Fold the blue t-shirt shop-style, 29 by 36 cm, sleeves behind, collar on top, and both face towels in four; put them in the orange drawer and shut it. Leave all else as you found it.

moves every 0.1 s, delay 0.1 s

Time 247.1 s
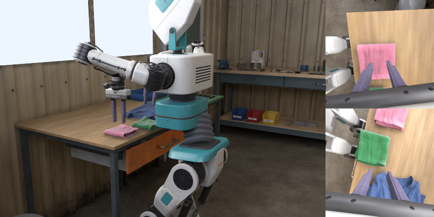C513 R478605714492599488411498545038e547519757 L442615660500600500411500545043e417522594

R492518463507505495492 L499504502500504500500
R492518463507505495500 L499503503500505500500
R493518466506504496500 L499504503500504500500
R496521478503503498500 L499510503
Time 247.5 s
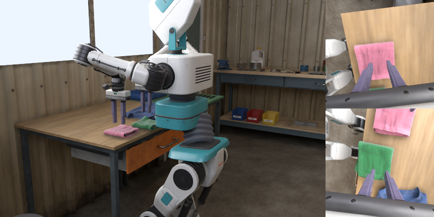C513 R474613698500600500414500550030e522513748 L441617661500600500414500550043e417523595

R500524492e483505494 L499516502500501501500
R502525500 L500518501
R502523500 L499517500
R501514499 L499511500
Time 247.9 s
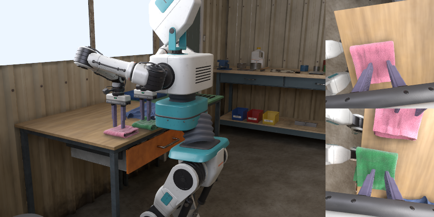C513 R475623696500600500414500552030e515517746 L441624662499600500414500551043e417527597

hold
hold
R500500501
L500500500
